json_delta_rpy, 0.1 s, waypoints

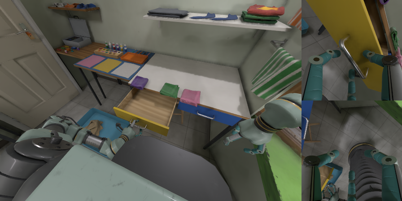R 393 -265 860, 0 0 -100, -100 0 0, 72, tips 0 -44 146, 38 22 147, -38 22 147. L 379 253 662, 86 -1 -50, 50 -1 86, 63, tips 0 40 146, 34 -20 146, -34 -20 146. Base. Head 22 48. Camera 97 30 1322, 62 25 -74, 37 -93 0

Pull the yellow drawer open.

{"right": {"position": {"x": -0.3, "y": -0.3, "z": 0.2}, "rotation": {"roll": 0.2, "pitch": -0.2, "yaw": 0.0}, "grip": 0.51, "thumb": {"thumb_x": 0.0, "thumb_y": 0.8, "thumb_z": 0.0}, "index": {"index_x": 0.6, "index_y": 0.2, "index_z": -0.3}, "middle": {"middle_x": -0.8, "middle_y": 0.9, "middle_z": -0.8}}, "left": {"position": {"x": -24.3, "y": 2.3, "z": 25.7}, "rotation": {"roll": -0.3, "pitch": -0.6, "yaw": 0.0}, "grip": 0.46, "thumb": {"thumb_x": 0.0, "thumb_y": 2.3, "thumb_z": 0.5}, "index": {"index_x": 0.7, "index_y": -0.6, "index_z": 0.0}, "middle": {"middle_x": -0.9, "middle_y": -0.7, "middle_z": 0.0}}, "base": {"forward": -0.7, "left": -0.4, "turn_left": 0.0}, "head": {"pan": -0.1, "tilt": 0.0}}
